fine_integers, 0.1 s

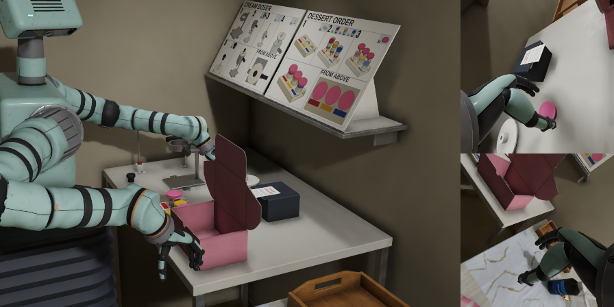R 223 -410 135, 0 0 -100, 97 23 0, 64, tips 12 1 105, 18 77 105, 3 77 105. L 577 136 66, 0 2 -100, -79 62 2, 62, tips 13 -2 105, 18 -76 105, 3 -77 105. Base. Camera -151 -1417 765, 41 85 -33, 90 -44 1
22304,-40988,13528,19509,24622,-30,6395,1247,71,10450,1800,7712,10538,349,7739,10504,57657,13627,6566,-13690,28210,355,6168,1283,-233,10470,1773,-7636,10548,306,-7686,10531,0,0,0

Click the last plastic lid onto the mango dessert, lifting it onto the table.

22303,-40984,13518,19507,24623,-19,6363,1251,147,10447,1797,7731,10536,343,7725,10502,59993,14773,5233,-12206,28906,71,6151,1285,-210,10469,1773,-7619,10545,308,-7703,10532,5,3,3
